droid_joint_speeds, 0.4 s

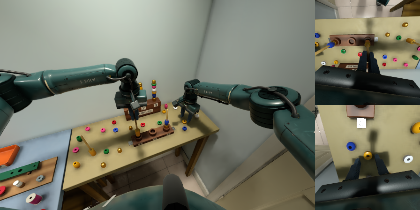R joints 86 6 -116 43 -73 69 -99, 602 -102 822, 0 0 -100, 73 68 0, 40. L joints 88 38 -88 103 -91 91 -102, 452 141 958, 0 0 -100, -23 97 0, 7. Torso joints 392. Base. Camera 113 9 1328, 75 8 -65, 11 -99 0

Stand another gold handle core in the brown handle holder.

[0.00, 0.00, 0.00, 0.00, 0.00, 0.00, 0.00, 0.64, -0.05, 0.00, -0.03, 0.00, -0.05, -0.05, 0.00, 1.00, 0.000, 0.000, 0.000, 0.000]
